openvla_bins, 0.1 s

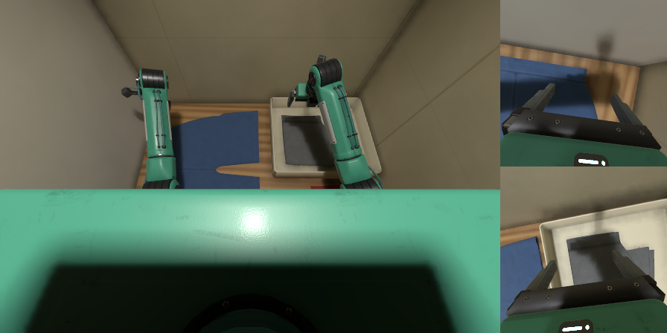R 216 -252 750, 0 6 100, 100 0 0, 110. L -379 -201 790, -33 36 87, 2 -92 39, 110. Base. Head 0 66. Camera 749, 0 -40 -91

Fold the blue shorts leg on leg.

128 128 128 128 128 128 255 127 129 128 128 127 127 255 128 128 128 128 128
